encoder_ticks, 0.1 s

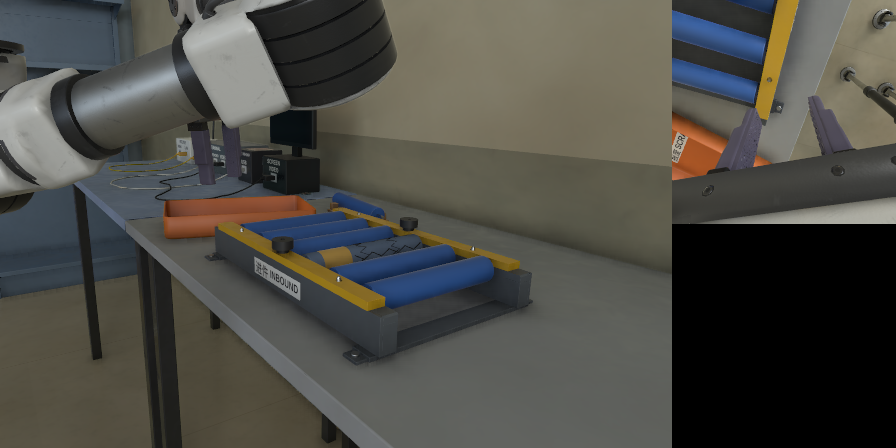R joints 45 105 -61 134 116 -100 -31, 518 132 947, 8 0 -100, -81 -59 -7, 48. Torso joints 505. Base. Camera 342 -560 1043, 45 86 -24, 89 -46 2
2558,3240,1356,3576,3372,911,1697,48,505,0,0,2048

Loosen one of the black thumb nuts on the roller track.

2666,3228,1341,3574,3371,915,1632,48,504,0,0,2048
